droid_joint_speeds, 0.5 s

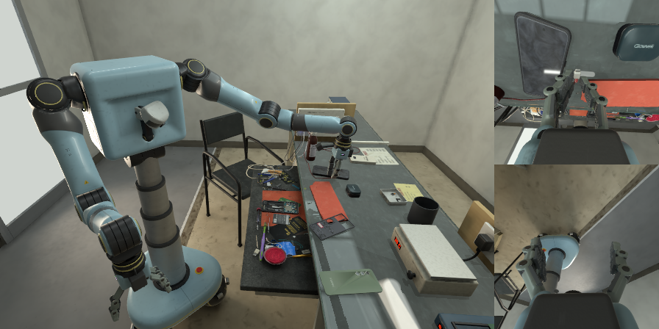R joints 30 0 87 0 -115 0, 514 -241 99, -1 0 -100, 0 -100 0, 104. L joints 48 40 38 27 -97 16, 490 621 107, -8 -6 -100, 73 -68 -2, 11. Torso joints 471. Camera 1007 -306 732, -66 56 -49, 65 76 -1

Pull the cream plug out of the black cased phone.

[0.00, 0.00, 0.00, 0.00, 0.00, 0.00, 0.00, 0.05, -0.04, -0.16, -0.08, 0.28, 0.20, 1.00, 0.000]
